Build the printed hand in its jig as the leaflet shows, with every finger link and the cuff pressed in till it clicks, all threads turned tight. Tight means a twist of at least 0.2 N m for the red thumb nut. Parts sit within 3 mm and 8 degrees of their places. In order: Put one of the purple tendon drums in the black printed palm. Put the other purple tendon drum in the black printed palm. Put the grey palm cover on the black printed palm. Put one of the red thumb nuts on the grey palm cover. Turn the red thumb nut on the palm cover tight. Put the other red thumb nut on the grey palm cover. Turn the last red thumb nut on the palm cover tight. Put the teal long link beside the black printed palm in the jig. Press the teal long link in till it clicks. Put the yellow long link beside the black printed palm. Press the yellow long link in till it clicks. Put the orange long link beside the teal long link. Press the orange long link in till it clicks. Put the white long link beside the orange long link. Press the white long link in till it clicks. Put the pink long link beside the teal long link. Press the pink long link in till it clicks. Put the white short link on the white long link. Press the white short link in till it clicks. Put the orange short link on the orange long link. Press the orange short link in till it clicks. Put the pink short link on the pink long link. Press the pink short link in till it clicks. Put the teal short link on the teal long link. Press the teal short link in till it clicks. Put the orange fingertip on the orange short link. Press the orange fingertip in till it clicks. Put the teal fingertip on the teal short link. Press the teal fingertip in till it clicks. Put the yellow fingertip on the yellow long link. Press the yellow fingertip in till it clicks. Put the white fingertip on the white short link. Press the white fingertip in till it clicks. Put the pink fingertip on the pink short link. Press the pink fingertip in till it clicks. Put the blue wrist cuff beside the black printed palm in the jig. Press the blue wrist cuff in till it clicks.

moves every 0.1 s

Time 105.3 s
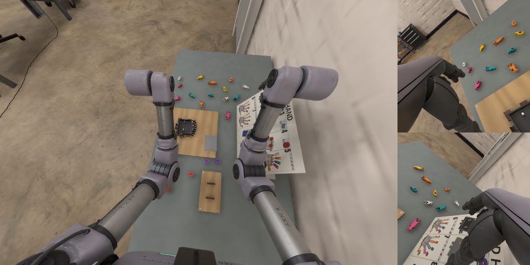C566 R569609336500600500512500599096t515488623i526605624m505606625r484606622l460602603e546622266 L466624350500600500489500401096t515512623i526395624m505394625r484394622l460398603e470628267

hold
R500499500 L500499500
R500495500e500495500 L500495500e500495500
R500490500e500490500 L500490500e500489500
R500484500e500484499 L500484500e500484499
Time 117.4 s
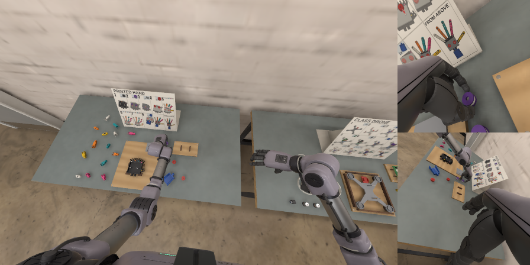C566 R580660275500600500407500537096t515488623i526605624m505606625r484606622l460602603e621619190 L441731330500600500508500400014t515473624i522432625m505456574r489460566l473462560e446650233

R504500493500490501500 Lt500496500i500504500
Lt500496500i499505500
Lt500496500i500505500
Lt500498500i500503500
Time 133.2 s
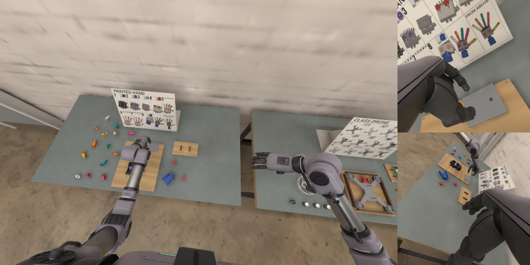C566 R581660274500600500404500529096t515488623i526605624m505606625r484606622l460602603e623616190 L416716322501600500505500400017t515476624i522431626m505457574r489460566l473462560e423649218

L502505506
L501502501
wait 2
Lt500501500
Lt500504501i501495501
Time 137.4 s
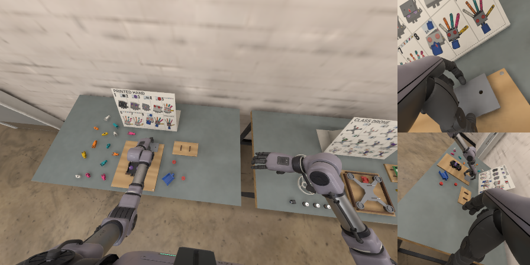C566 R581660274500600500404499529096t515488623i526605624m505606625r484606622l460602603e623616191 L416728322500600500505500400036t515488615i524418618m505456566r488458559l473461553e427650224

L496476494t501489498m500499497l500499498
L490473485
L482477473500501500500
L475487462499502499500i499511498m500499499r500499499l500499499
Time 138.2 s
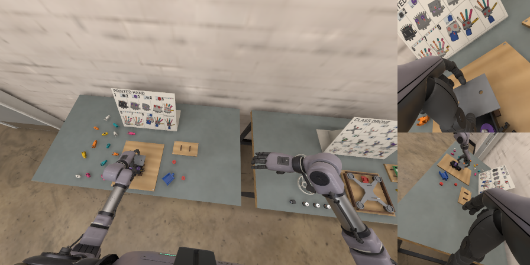C566 R581660274499600500404499529096t515488623i526605624m505606625r484606622l460602603e623616191 L398717294499600500502500400037t515488615i524418618m505455563r488457556l472459551e404641197

L475506463500501499500
L485509476500501500500
L492509488500501500500
L497506496
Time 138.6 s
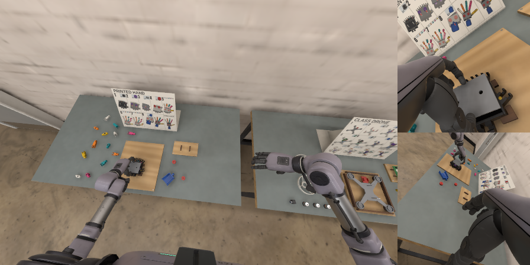C566 R581660274500600500404500529096t515488623i526605624m505606625r484606622l460602603e623616191 L392720285500600500500500400037t514488615i524418618m505455563r488457556l472459551e397634190

L499502499
hold
hold
L500501500501499499500
L499502500501499497500
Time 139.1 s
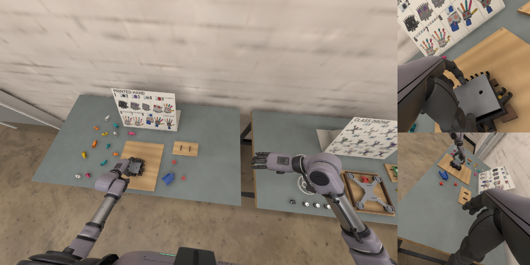C566 R581660274500600500404500529096t515488623i526605624m505606625r484606622l460602603e623616191 L392721285500600501501501400037t514488615i524418618m505455563r488457556l472459551e397634189

L498503500502499496500
L498503500502499497500
L500504500501499498500
L500506499
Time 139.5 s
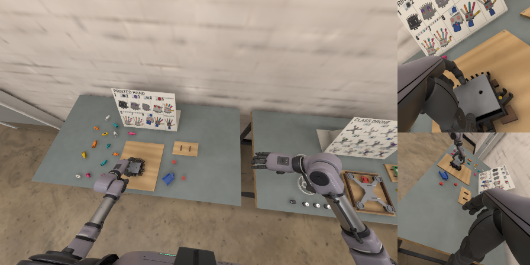C566 R581660274500600500404499529096t515488623i526605624m505606625r484606622l460602603e623616191 L392722286505600503502503400037t514488615i524418618m505455563r488457556l472459551e397634190

L500507499
L500508499
R501500500
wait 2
L501505498
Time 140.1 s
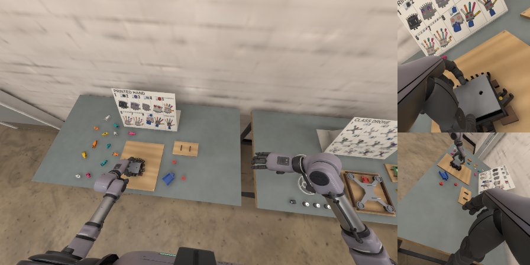C566 R581660274500600500404499529096t515488623i526605624m505606625r484606622l460602603e623616191 L392722286505600503502503400038t514490614i524419617m505455563r488457556l472459551e397634190

L501502498
L500499498
L500496499
hold
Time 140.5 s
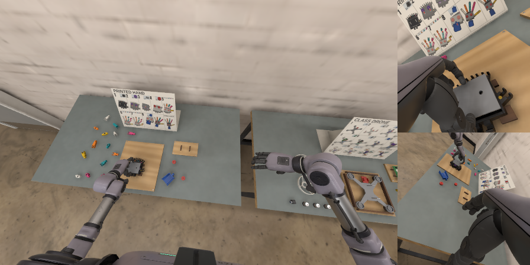C566 R581660274500600500404500529096t515488623i526605624m505606625r484606622l460602603e623616191 L392721285505600502502502400037t514489615i524418618m505455563r488457556l472459551e396633190

hold
hold
L501501500500500499500
L500503500500500498500
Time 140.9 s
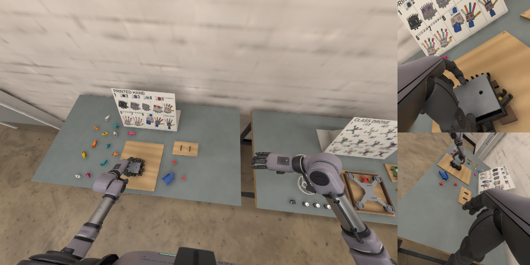C566 R581660274500600500404500529096t515488623i526605624m505606625r484606622l460602603e623616191 L392721285506600503502502400037t514488615i524418618m505455563r488457556l472459551e396633190

L500505500500500498500
L500505500
L500505500
L500505500
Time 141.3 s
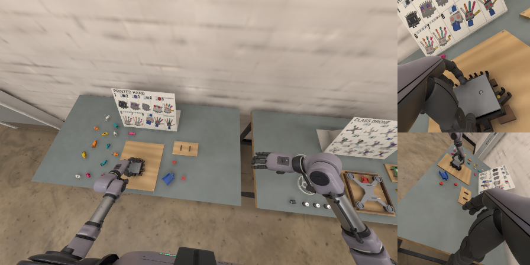C566 R581660274500600500404500529096t515488623i526605624m505606625r484606622l460602603e623616191 L392723285507600502502502400037t514488615i524418618m505455563r488457556l472459551e396634191

hold
hold
hold
L500502500
L500504500
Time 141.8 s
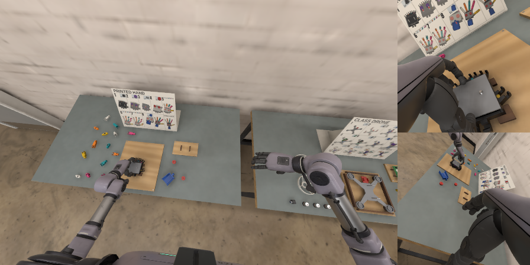C566 R581660274500600500404499529096t515488623i526605624m505606625r484606622l460602603e623616191 L392724285507600503502502400037t514488615i524418618m505455563r488457556l472459551e397635191

L500505500
L500505500t501492499i500508498
L500502501t500497500i500503500
Lt500500501i500500501
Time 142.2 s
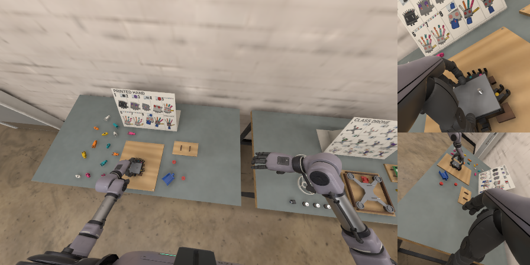C566 R581660274500600500404500529096t515488623i526605624m505606625r484606622l460602603e623616191 L392725285507600502502502400037t514489615i524418618m505455563r488457556l472459551e398636192

L500498500t500501501i500499501
L500498500t500501502i500498502
L500498500t500503504i500497503m500500501r500501501l500500501
L500498500t500506508i500497507m500501505r500502504l500501504
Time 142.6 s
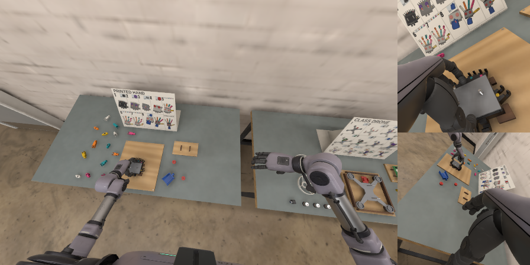C566 R581660274500600500404499529096t515488623i526605624m505606625r484606622l460602603e623616191 L392725286507600503502502400040t514490617i524416620m505455563r488457556l472459551e398635191

L500497500t500508507i500494506m500500506r500503507l501503505
Li501494504m500500506r500502507l501502506
L500498500t501503501m500501505r500501505
L500498499m500501504r500500503l500500503
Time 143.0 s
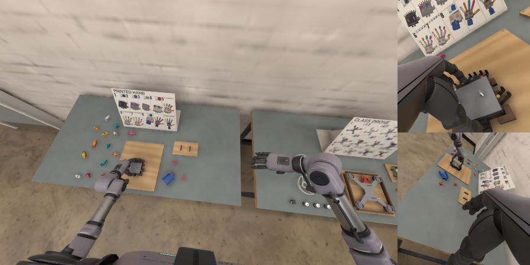C566 R581660274500600500404500529096t515488623i526605624m505606625r484606622l460602603e623616191 L392724286507600503502502400051t514498624i525409626m505455571r489460564l473462558e397635191

L500498499t501501500m500501503
L500498500m500500502
hold
Lm500500501
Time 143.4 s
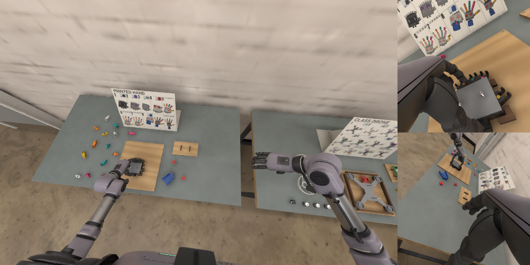C566 R581660274500600500404500529096t515488623i526605624m505606625r484606622l460602603e623616191 L392723285507600502502502400051t515499624i525409626m505456574r489460566l473462559e397634191

hold
hold
L500492500
L500484500
L499483500
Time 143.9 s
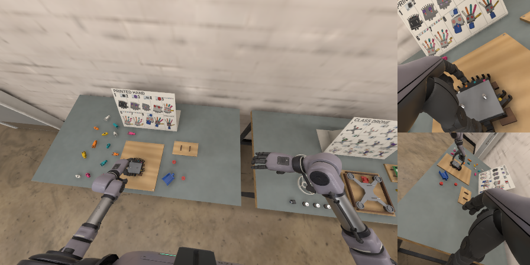C566 R581660274500600500404499529096t515488623i526605624m505606625r484606622l460602603e623616191 L392719286507600503502502400051t515499624i525409626m505456574r489460566l473462559e395633189

L500486500
L501487500
L501489500
L500493500
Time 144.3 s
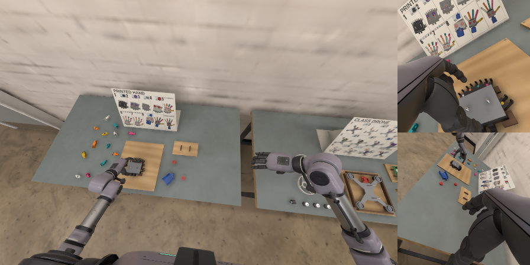C566 R581660274500600500404499529096t515488623i526605624m505606625r484606622l460602603e623616191 L392714285507600502502502400051t515499624i525409626m505456574r489460566l473462559e391629188

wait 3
Li500499500
Lt500503500i501496500
Lt500508500i501491500
Lt500512499i501489499
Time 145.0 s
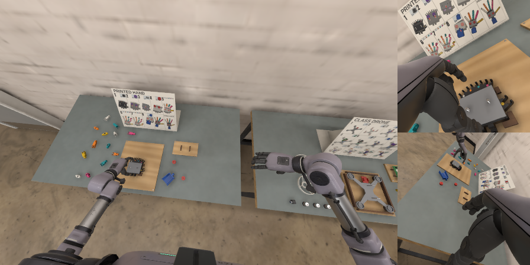C566 R581660274500600500404500529096t515488623i526605624m505606625r484606622l460602603e623616191 L392714285507600503502502400057t515502624i525404626m505456574r489460566l473462559e390629188

Lt500511499i501491499
hold
hold
hold
hold
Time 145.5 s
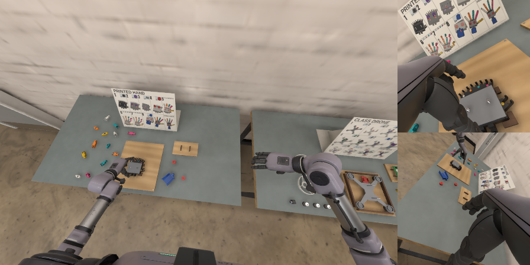C566 R581660274500600500404500529096t515488623i526605624m505606625r484606622l460602603e623616191 L392714285507600503502502400071t515512623i526397625m505456574r489460566l473462559e390629188

L511501502500505500500t500495501i500501500
L525502504500511500500t500491501i500504500
L541503507500518501500t500489501i499507500
L552503509500524502500t500489500i499507499
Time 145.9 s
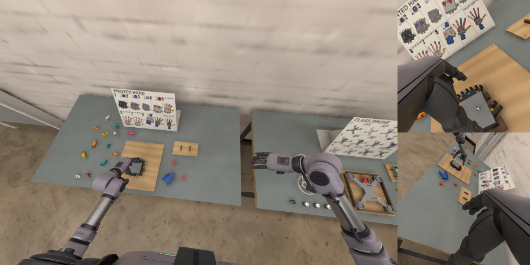C566 R581660274500600500404500529096t515488623i526605624m505606625r484606622l460602603e623616191 L401714287507600502488502401060t515504624i525403627m505456574r489460566l473462559e395633189

L558503511500527502500t500489500
L559503511500527502500t500489500i500506499
L557503510500526501500t500489500i499508500
L558503510500526501500t500488500i499510500
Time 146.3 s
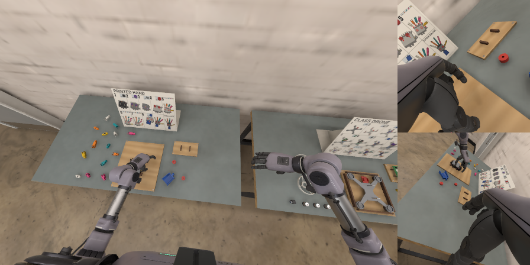C566 R581660274500600500404500529096t515488623i526605624m505606625r484606622l460602603e623616191 L425716291504600500452502412042t515491624i524412626m505456574r489460566l473462559e410643194

L559503511500527501500t500488500i499511500
L558504510500527502500i499511500
L553503509500524502500t500499500i500506500
L544503507500520501500t500501500i500505500
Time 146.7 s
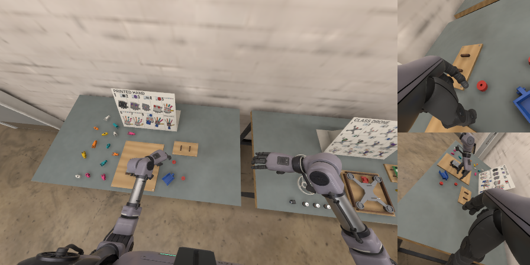C566 R581660274500600500404500529096t515488623i526605624m505606625r484606622l460602603e623616191 L449717295501600500423500436025t515480624i523424626m505456574r489460566l473462559e430650203

L532502506500515500500t500499500i500504500
L520501504500509500500t500499500i500503500
L509500501500504500500t500494499i499507499m500500498r500500499l500500499
Lt500499500i500501500m500501500r500500501l500501501
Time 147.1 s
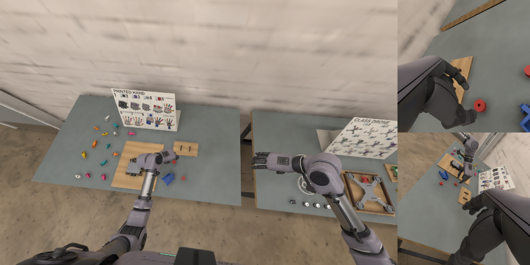C566 R581660274500600500404500529096t515488623i526605624m505606625r484606622l460602603e623616191 L459718296500600500414500449023t515480624i523428625m505456574r489460565l473462559e439651209

Lt500496499i500504499m500500499r500501500l500501500
L499500500500500500500t500501501i500497501m500500501r500500501l500500501
L499502500
L499509500500501500500
